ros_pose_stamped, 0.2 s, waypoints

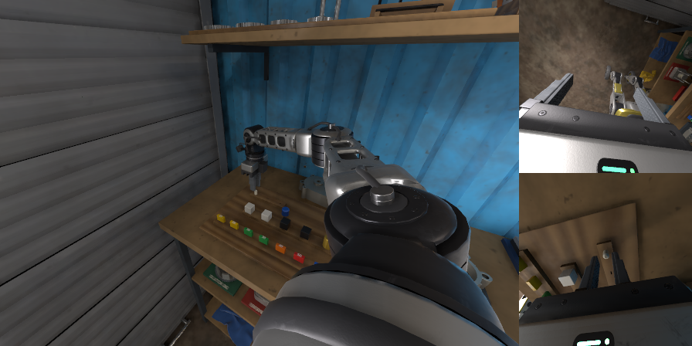R 428 -590 65, 0 0 -100, 0 -100 0, 24. L 340 301 354, 0 0 -100, 0 -100 0, 110. Base. Head -58 32. Camera 87 -76 508, 45 -72 -53, -85 -53 0
right_pose: {position: {x: 0.4277, y: -0.5895, z: 0.0648}, orientation: {x: -1.000, y: -0.001, z: -0.001, w: 0.001}}
right_gripper: {position: 0.0236}
left_pose: {position: {x: 0.3396, y: 0.3005, z: 0.3542}, orientation: {x: 1.000, y: 0.000, z: 0.000, w: 0.000}}
left_gripper: {position: 0.1100}
base: {forward: 0.0000, left: 0.0000, turn_left: 0.000}
head: {pan: -1.013, tilt: 0.559}

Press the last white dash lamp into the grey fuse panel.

right_pose: {position: {x: 0.4267, y: -0.5901, z: 0.0421}, orientation: {x: -1.000, y: -0.001, z: 0.000, w: 0.001}}
base: {forward: -0.0002, left: 0.0000, turn_left: 0.000}
head: {pan: -1.011, tilt: 0.559}
